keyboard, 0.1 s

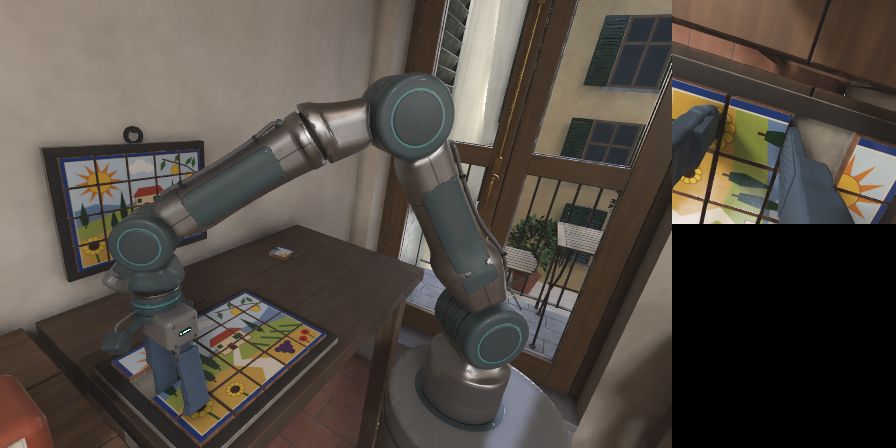R -218 444 410, 5 100 -3, -84 5 54, 61. Base. Camera 1332, 4 35 94, 99 -10 0

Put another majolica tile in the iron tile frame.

> a1 r6 z9
